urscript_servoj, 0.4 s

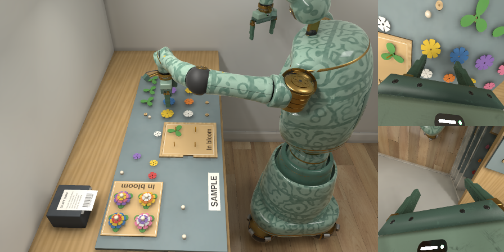R joints 138 72 -102 132 -111 123 -127, 378 -299 214, 0 -1 -100, 57 82 -1, 110. L joints 115 28 -113 71 133 -91 93, 627 206 78, -1 0 -100, 45 -89 0, 68. Torso joints 209. Base. Camera 30 1109 924, 35 -64 -68, -89 -46 -2
servoj([2.4134, 1.2580, -1.7771, 2.3002, -1.9393, 2.1412, -2.2224]) # right
rq_move(0) # right
servoj([2.0087, 0.4873, -1.9799, 1.2440, 2.3199, -1.5926, 1.6306]) # left
rq_move(97) # left
set_torso([0.209])
set_base([0.000, 0.000, 0.0000])

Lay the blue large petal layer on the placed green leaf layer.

servoj([2.4132, 1.2586, -1.7765, 2.3004, -1.9380, 2.1405, -2.2222]) # right
servoj([1.9290, 0.3155, -1.9554, 1.0254, 2.3199, -1.5938, 1.5997]) # left
set_base([0.000, 0.000, -0.0001])
